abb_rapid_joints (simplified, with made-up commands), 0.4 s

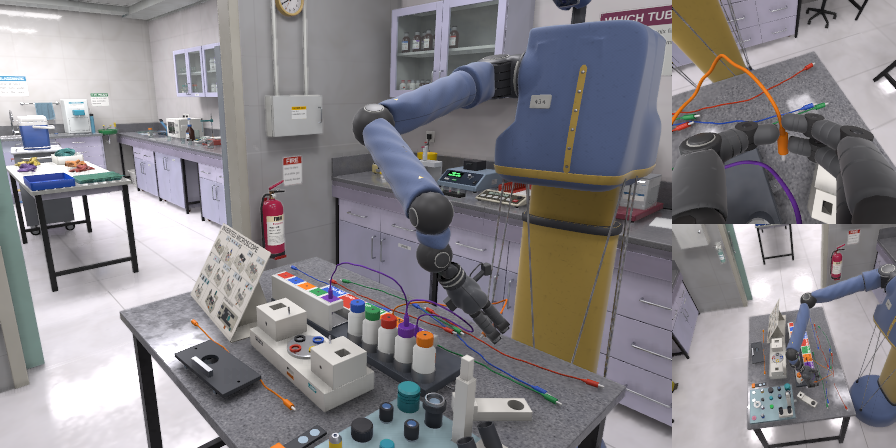R joints 77 15 -104 73 -69 32 93, 683 77 150, -54 33 -77, 55 83 -3, 5, tips 0 -17 158, 15 6 161, -15 15 161. Torso joints 918. Base. Camera 1671 472 690, -71 -65 -27, -67 74 -1
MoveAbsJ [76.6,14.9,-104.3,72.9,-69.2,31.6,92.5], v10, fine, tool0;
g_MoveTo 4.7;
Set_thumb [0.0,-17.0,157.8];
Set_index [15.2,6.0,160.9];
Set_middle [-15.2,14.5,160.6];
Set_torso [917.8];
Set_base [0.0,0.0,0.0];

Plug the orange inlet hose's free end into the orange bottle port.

MoveAbsJ [68.4,24.8,-90.7,77.2,-63.2,34.5,107.4], v150, fine, tool0;
g_MoveTo 0.0;
Set_thumb [0.0,-10.4,154.7];
Set_index [15.2,-0.6,156.8];
Set_middle [-15.2,8.1,157.3];
